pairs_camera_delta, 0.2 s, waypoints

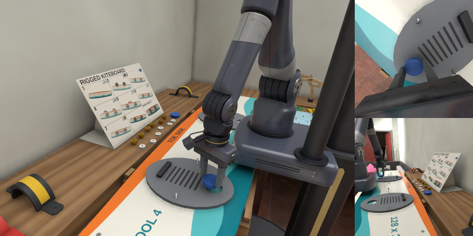R 98 174 624, -3 91 41, -68 -32 66, 47. Base. Camera 477, 3 -91 -42

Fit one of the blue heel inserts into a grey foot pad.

position x=+8 y=+2 z=+5 grip=-10 | base forward=+0 left=+0 turn_left=+0.0
